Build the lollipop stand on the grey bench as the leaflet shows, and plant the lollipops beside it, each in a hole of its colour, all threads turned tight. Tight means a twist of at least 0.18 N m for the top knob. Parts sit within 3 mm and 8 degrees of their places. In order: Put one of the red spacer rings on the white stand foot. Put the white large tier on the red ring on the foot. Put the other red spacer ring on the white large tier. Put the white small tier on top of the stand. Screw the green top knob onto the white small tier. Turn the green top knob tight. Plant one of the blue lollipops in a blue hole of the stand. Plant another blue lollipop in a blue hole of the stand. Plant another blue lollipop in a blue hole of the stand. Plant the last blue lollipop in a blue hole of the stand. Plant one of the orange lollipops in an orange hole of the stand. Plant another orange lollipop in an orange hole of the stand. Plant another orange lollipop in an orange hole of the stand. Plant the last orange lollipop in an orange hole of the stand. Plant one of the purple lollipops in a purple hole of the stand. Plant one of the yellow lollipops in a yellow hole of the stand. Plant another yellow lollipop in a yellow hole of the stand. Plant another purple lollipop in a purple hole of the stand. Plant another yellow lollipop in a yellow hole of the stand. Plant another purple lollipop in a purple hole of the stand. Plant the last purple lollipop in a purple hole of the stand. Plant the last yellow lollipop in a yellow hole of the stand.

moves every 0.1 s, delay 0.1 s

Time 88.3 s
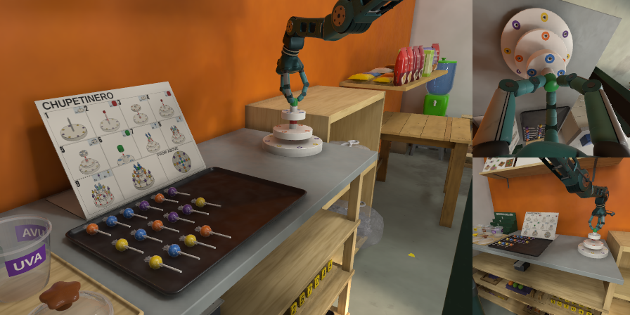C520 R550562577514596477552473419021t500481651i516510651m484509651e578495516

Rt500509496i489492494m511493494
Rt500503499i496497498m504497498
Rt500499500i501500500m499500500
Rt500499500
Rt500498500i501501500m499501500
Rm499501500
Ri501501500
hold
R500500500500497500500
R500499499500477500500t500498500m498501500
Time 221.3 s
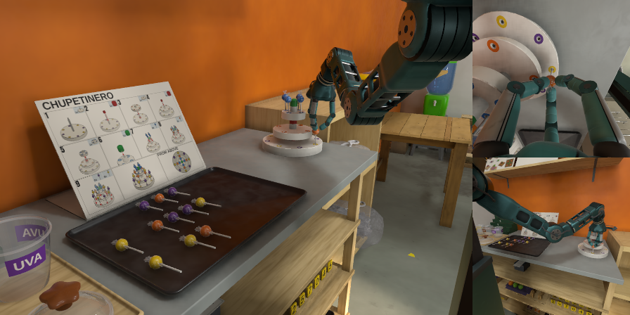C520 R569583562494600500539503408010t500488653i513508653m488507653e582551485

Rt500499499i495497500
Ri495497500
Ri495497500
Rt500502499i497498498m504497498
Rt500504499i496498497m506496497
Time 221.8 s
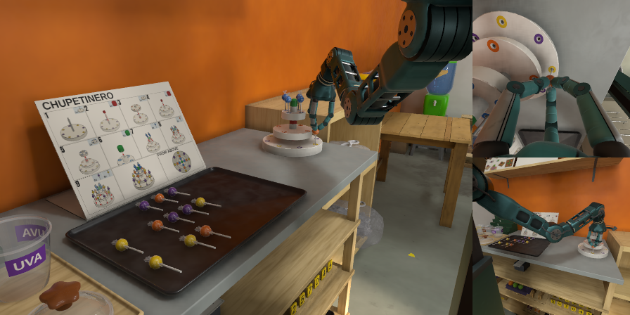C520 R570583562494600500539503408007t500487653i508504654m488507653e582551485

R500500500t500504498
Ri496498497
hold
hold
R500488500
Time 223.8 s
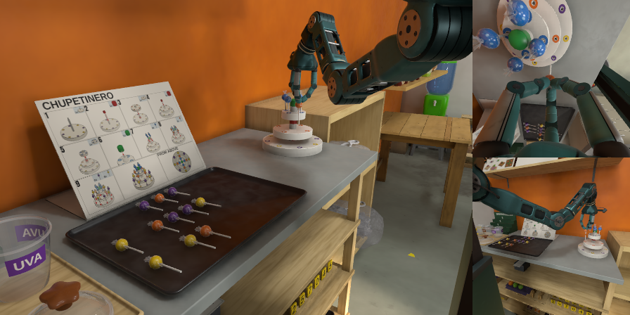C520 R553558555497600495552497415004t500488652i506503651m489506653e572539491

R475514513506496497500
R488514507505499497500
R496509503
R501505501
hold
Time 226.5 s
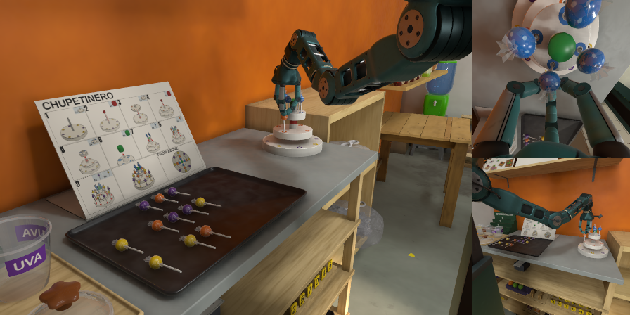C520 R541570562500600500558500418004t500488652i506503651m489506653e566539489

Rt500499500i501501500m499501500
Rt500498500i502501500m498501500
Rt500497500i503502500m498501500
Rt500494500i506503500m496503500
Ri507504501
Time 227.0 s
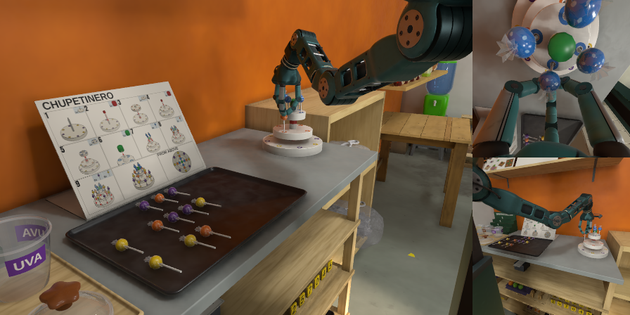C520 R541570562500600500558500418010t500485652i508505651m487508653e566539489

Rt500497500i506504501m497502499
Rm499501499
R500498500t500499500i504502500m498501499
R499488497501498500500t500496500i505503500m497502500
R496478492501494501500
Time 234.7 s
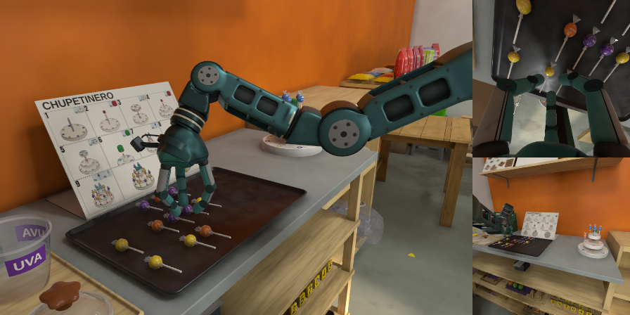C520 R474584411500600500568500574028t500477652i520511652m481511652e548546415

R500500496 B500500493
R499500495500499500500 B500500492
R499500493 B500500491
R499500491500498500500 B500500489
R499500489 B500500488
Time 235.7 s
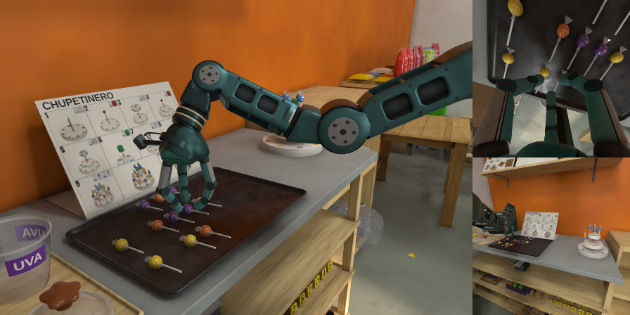C520 R475584415500600500569500572028t500477652i520511652m481511652e549546417

R498500482500497500500 B500500482
R498500481500497500500 B500500481
R498500480500497500500 B500500480
R498500479500496500500 B500500479
R498500478500496500500 B500500478
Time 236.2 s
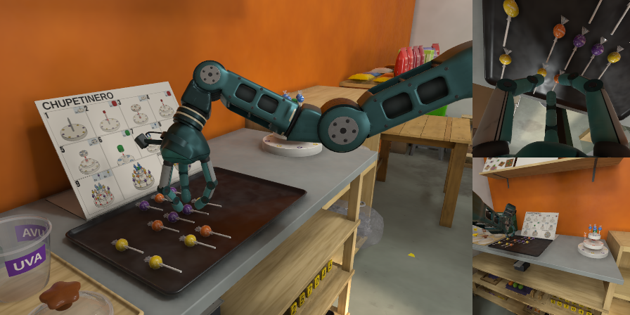C520 R475585416500600500570500572028t500477652i520511652m481511652e549546418

R498499476500496500500 B500500478
R497499475500496500500 B500500478
R497500475500496500500 B500500477
R497500475500495501500 B500500476
R497500474500495501500 B500500476
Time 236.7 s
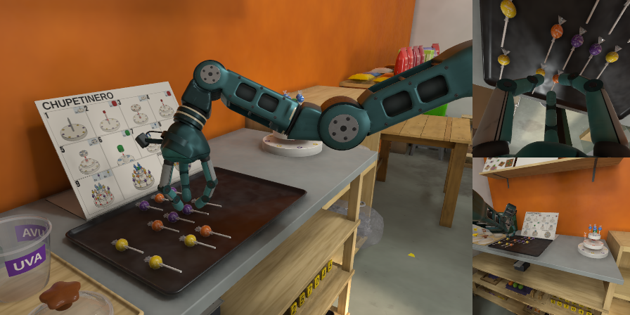C520 R475584417500600500570499571028t500477652i520511652m481511652e550545419

R498500473499495500500 B500500476
R498500473499496500500 B500500475
R497500473500496500500 B500500475
R497500472500495500500 B500500475
R497499471500495500500 B500500475
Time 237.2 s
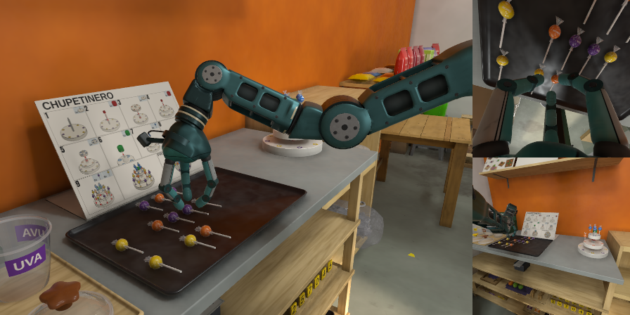C520 R475585418500600500571500571028t500477652i520511652m481511652e550545421

R497500471500495500500 B500500475
R497500472500495500500 B500500475
R497500472500495500500 B500500475
R497500472500495500500 B500500476
R497500471500495500500 B500500476
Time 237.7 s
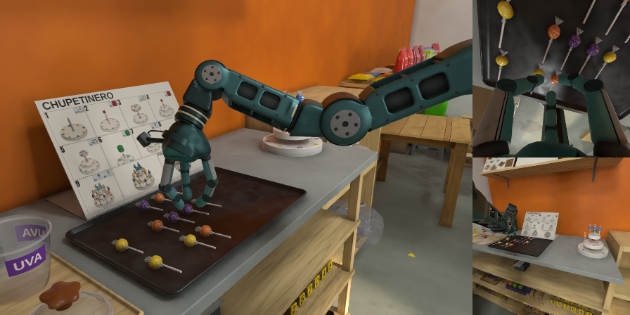C520 R475585419500600500571500571028t500477652i520511652m481511652e551543421

R497499472499495500500 B500500476
R497499472499495500500 B500500477
R497500473500495500500 B500500477
R497500474500496500500 B500500478
R498500474500496500500 B500500479
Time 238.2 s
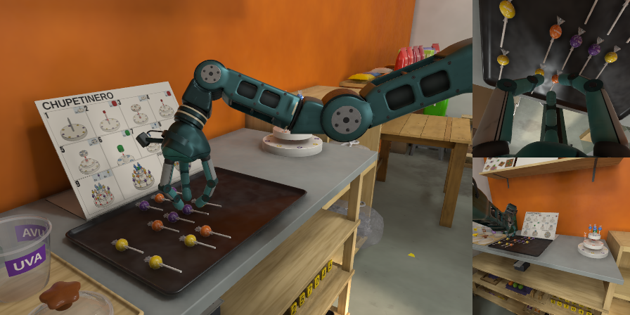C520 R475584418500600500570500571028t500477652i520511652m481511652e551542422

R498500474500496500500 B500500480
R497500475500496500500 B500500480
R497500477500496501500 B500500481
R498500478500496501500 B500500482
R498500478499496500500 B500500483
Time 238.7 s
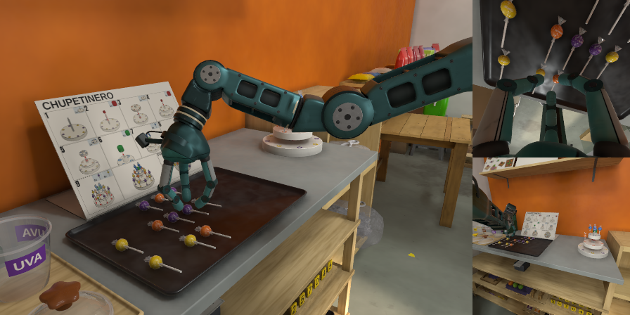C520 R475584417500600501570500571028t500477652i520511652m481511652e551541422

R498499479499496500500 B500500484
R498499481500496500500 B500500485
R498500482500497500500 B500500486
R498500483500497500500 B500500487
R499500484500497500500 B500500489
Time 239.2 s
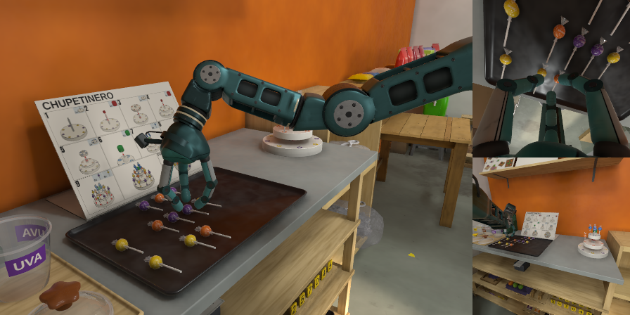C520 R475584416500600500569500572028t500477652i520511652m481511652e551539422

R499500485500498500500 B500500490
R499500486500498500500 B500500491
R499500488500498500500 B500500492
R499500490500498500500 B500500494
R499500491500498500500 B500500495
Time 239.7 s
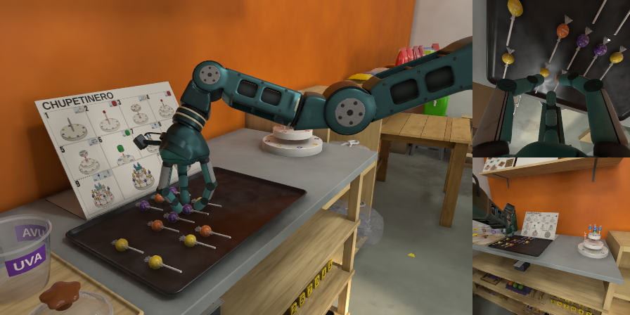C520 R475584415500600500569500572028t500477652i520511652m481511652e552538421

R499499493 B500500497
R499499494 B500500498
R500500494500499500500
R501500494 B501500500
R501500494 B502500500
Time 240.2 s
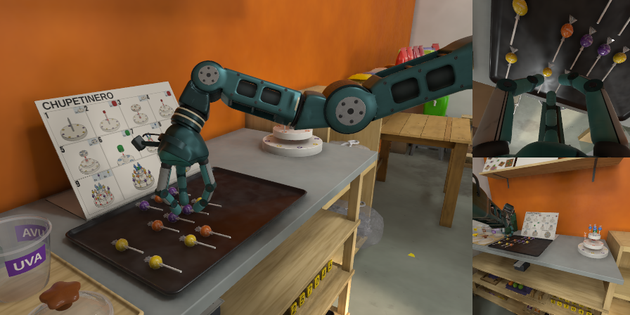C520 R474584413500600500568500573028t500477652i520511652m481511652e551537420

R502500495 B504500500
R503500495 B505500500
R504500495 B507500500
R504500494 B508500500
R505501493 B510500500
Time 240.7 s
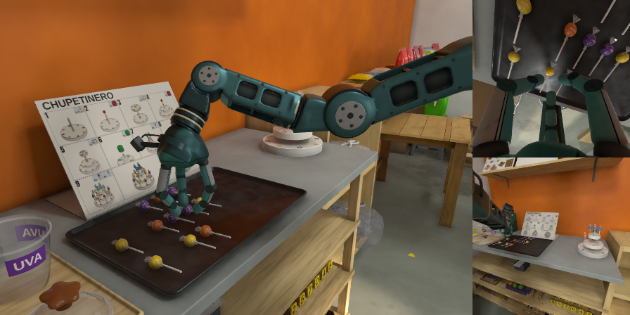C520 R474584411500600500568500573028t500477652i520511652m481511652e551540420

R506500491 B511500500
R507500490 B512500500
R507500489 B513500501
R508500489 B514500501
R508500488 B515500500
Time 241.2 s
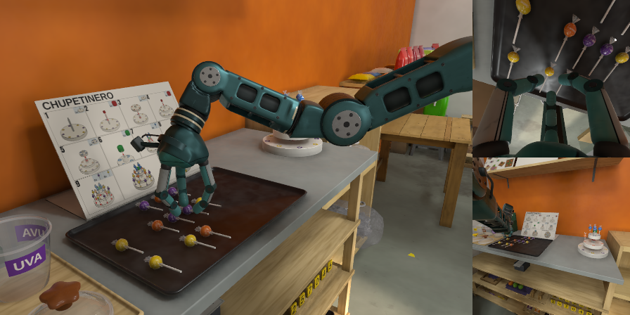C520 R474584411500600500568500573028t500477652i520511652m481511652e550544422

R508500487 B515500500
R509500487 B516500500
R510500487 B516500500
R509500486 B517500500
R509500486 B517500500
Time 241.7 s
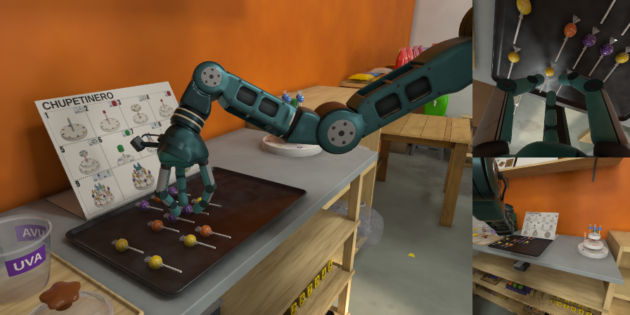C520 R474584411500600500568500574028t500477652i520511652m481511652e548550426

R509500487 B517500500
R509501487 B516500500
R509500487 B516500500
R509500487 B516500500
R508500487 B515500500
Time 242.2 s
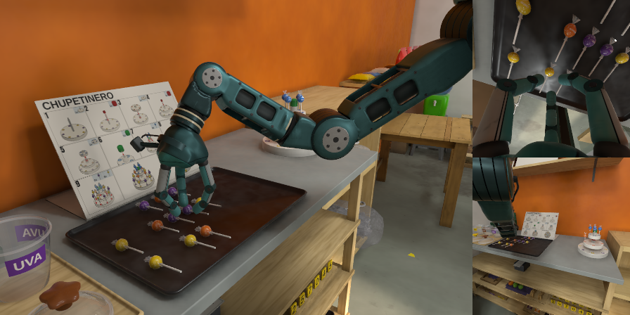C520 R474584411500600500568500574028t500477652i520511652m481511652e546554429

R507500488 B514500500
R508500489 B513500500
R508500490 B512500500
R506499491 B511500500
R505499492 B510500500
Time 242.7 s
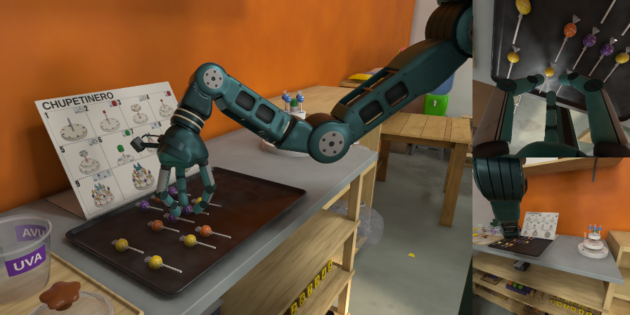C520 R474585411500600500568500574028t500477652i520511652m481511652e545556432

R505500493 B509500500
R504500494 B508500500
R503500495 B506500500
R503500497 B504500500
R502500498
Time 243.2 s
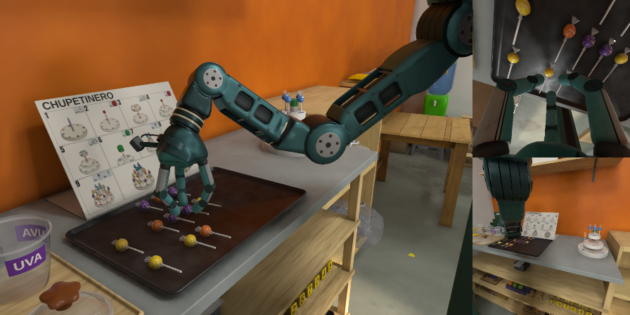C520 R474584412500600500568500574028t500477652i520511652m481511652e543557434

R501500498 B501500500
hold
hold
hold
R491499520498501501500
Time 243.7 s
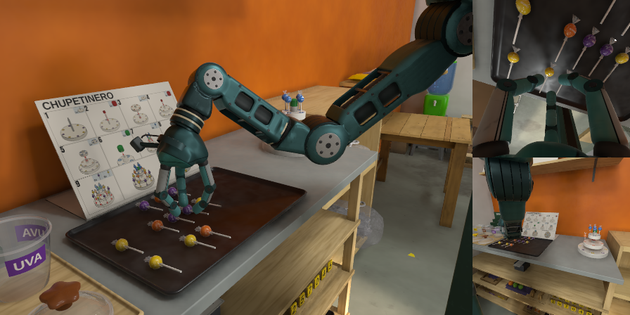C520 R474585411500600500568500574028t500477652i520511652m481511652e543558434

R482499541496501502500
R478499551495501503500
R478498551495501504500
R479498549495502504500
R480499549495502504500
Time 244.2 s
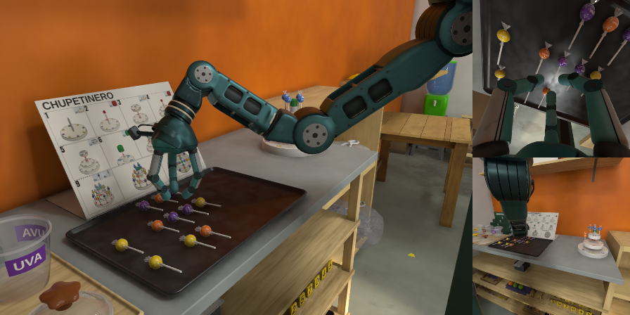C520 R467584428497600495569506572028t500477652i520511652m481511652e540555446

R480498549495502505500
R481499549495502505500
R482505547495502505500
R485509541495503506500
R492512525497502504500
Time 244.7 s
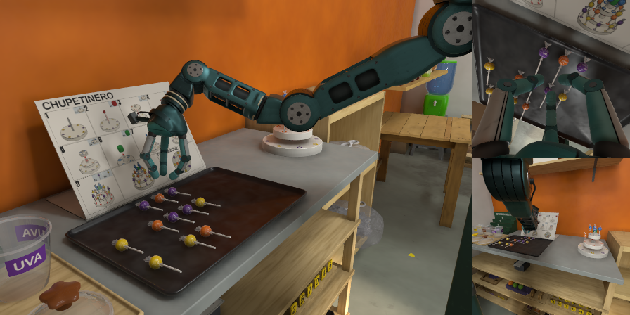C520 R455584456488598484570520568028t500477652i520511652m481511652e536547463

R497513508
R499510500
R500507499
hold
R500502500
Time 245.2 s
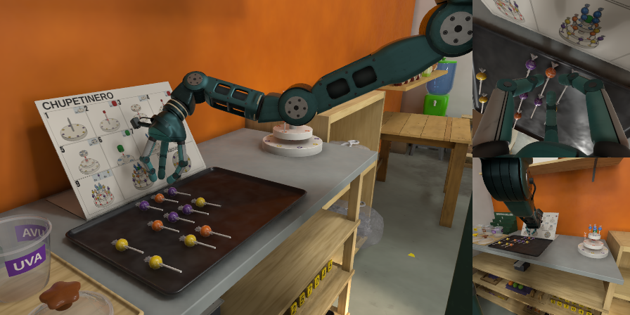C520 R452590463484597482571524567028t500477652i520511652m481511652e537545466

hold
hold
hold
R499510497500497500500
R497521495500494500500
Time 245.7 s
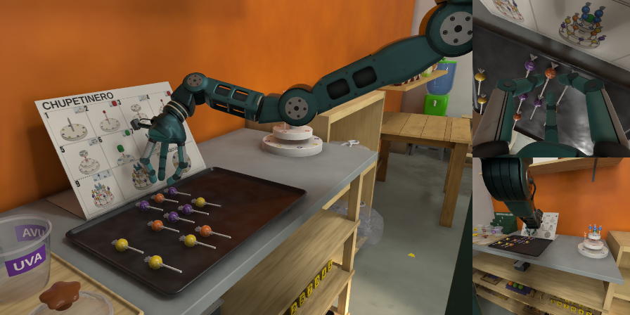C520 R452591462484597482570524567028t500477652i520511652m481511652e537545466

R496524494500495500500
R496521495
R498515497
R499509498
hold
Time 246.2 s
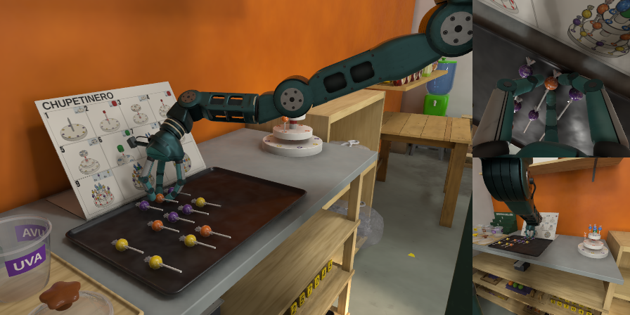C520 R451602460486597481567524571028t500477652i520511652m481511652e534540466

hold
hold
Rt500505500i496498500m504498500
Rt500510500i492495500
Rt500504500m504498500
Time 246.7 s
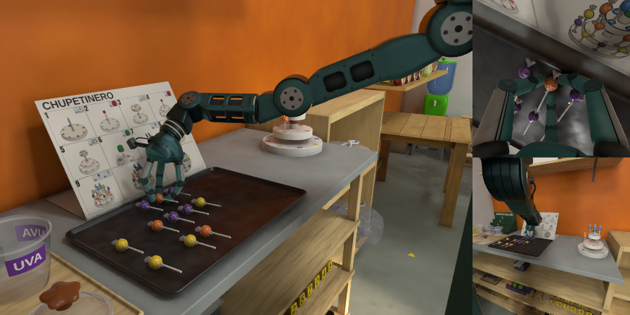C520 R450602460485597481567524571024t500480652i518510652m482510652e534540466

Rt500499500i499499500m505497500
Ri501501499
Rt500503499i497498499m502499499
Rt500507498i492495497m504497497
Rt500509497i489493496m507496496
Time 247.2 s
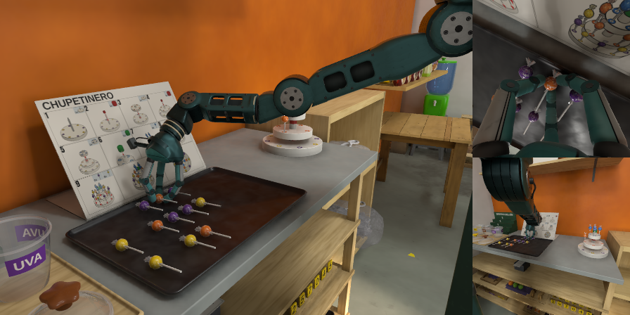C520 R450602460485597481567524571020t500480653i516509653m485509653e534540466

Ri490494496
Ri491494496m507496496
hold
Ri491494495
hold
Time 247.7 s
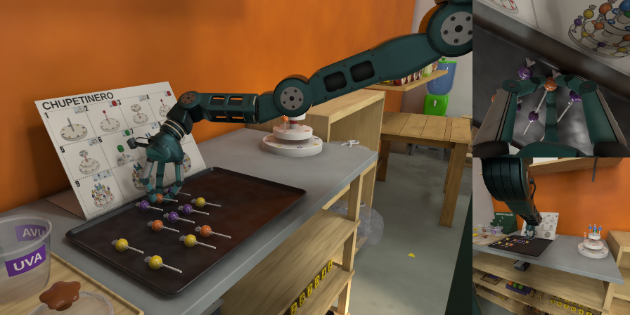C520 R450602460485597481567524571018t500481653i515508653m485509652e534540466

R500498500t500508497i491494495
R500492500i491494495m508495496e500492500
R500484500t500509496i490493495e500483500
R500476500i490493495e501480500
R501474500i490493494e501482500
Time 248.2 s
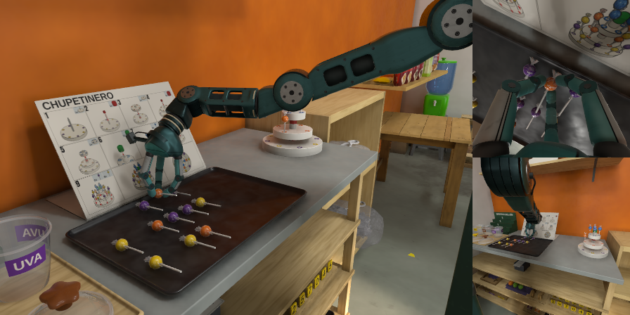C520 R450597460485597481567524571018t500482653i515508653m485509652e534536466

R500476500i490493494e501481500
R500479500i490493494m509495496e500480500
R500480500i490492494e500480500
R500481500t500509496i489492494e500480500
R500485500i489492494m509494495e499479500
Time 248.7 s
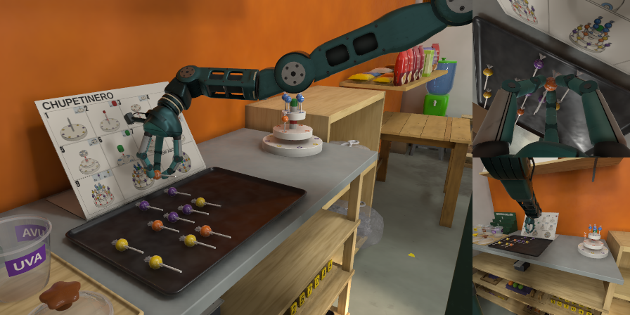C520 R450585460485597481567524571018t500482653i515508653m485509652e534526466

Rt500510496i489492494e499484501
Ri489492494
Ri489492494m510494495
Ri489491494
Ri489491493
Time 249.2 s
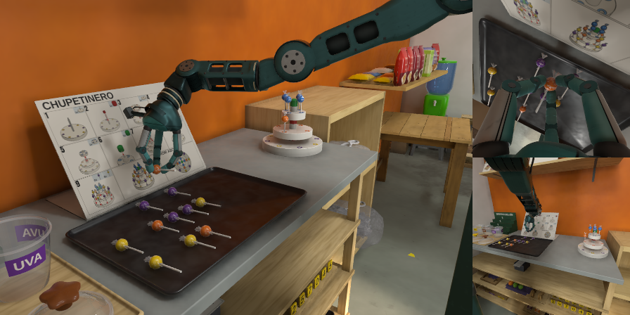C520 R450582460485597481567524571018t500482653i515508653m485509652e534520466

R502499502i489491493
R510501513502499503500i489491493
R518502526504498505500i489491494
R525503533506498507500i489491494
R530502537507499509500i489491494m509494495
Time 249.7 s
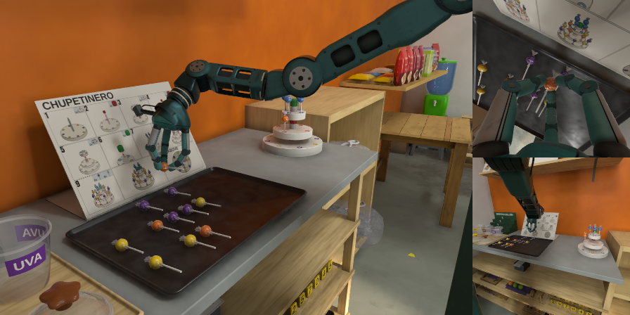C520 R455582467480597485564524573018t500482653i514508653m485509652e539529468

R536503539508499510500i489491493m509494495
R538501539509500511500i489491493m509494495
R540500538510501512500i489491493m509494495
R540500538510501512500i489491494m509494495
R540500538511502512500i489491494m509494495
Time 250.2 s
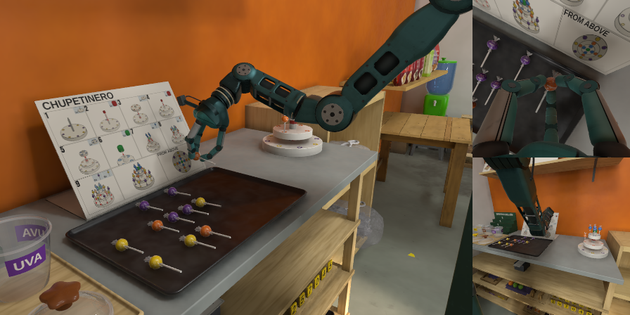C520 R475583488460592501559525577018t500482653i514508652m485509652e561550471

R541500537511502513500i489491494m509494495
R542499535511502512500i489491494
R542498534511503512500i489491494
R542498534511504512500i489491493
R542498533512504511500t500510495i489491493
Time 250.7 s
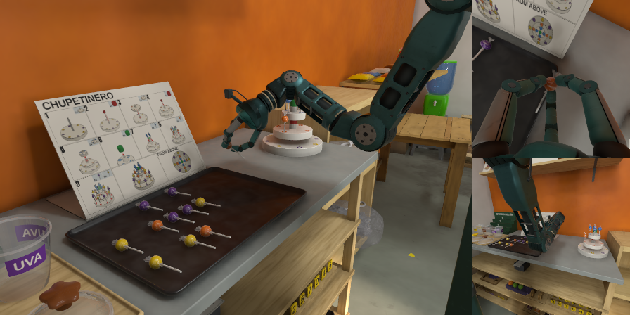C520 R496582508440578520557523579018t500482653i515508653m485509652e584562468

R543497533512504510500i489491494
R543496532512505510500i489491494
R544496531512506510500i489491494
R544497530513507510500i489490494
R544497530513507510500i489490494m509494496
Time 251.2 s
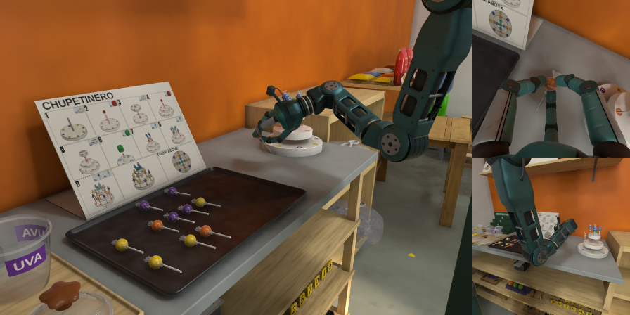C520 R520579526429557542560517578018t500482652i515508653m485509652e600567461

R544496530513508510500i489490494
R544496530513509510500i489490494
R544497530514509510500i489490493
R544498529514509510500i489490493m509494495
R544498529515510511500i489490493m509494495
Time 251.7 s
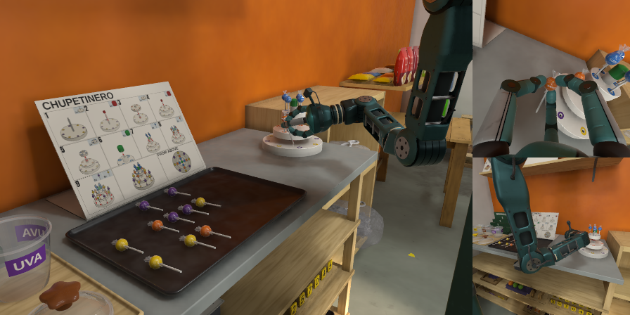C520 R542577541428533561567511573018t500482652i514508653m485509652e607569455

R545500529516511511500i489490493m509494495
R545503529517512512500i489490494
R540507526517512512500i489490494
R529511519514510510500i489490494
R517514511510507506500i489490493
